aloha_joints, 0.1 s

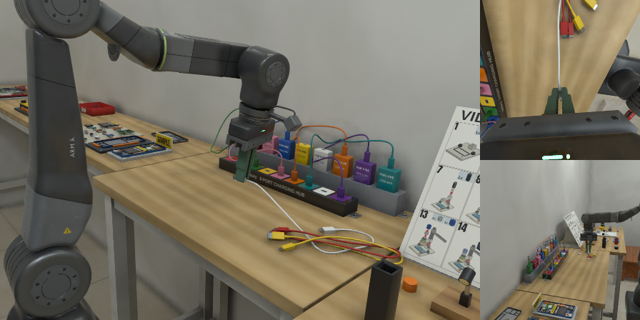R joints 6 14 83 9 88 68, 445 -68 97, -5 17 -98, -96 -27 0, 7. Torso joints 226. Base. Camera -130 -672 385, 65 70 -29, 74 -67 4
[0.102, 0.236, 1.442, 0.162, 1.530, 1.184, 0.06, 0.226, 0.000, 0.000, 0.000]

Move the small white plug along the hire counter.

[0.031, 0.189, 1.425, 0.170, 1.584, 1.265, 0.00, 0.226, 0.000, 0.000, 0.000]
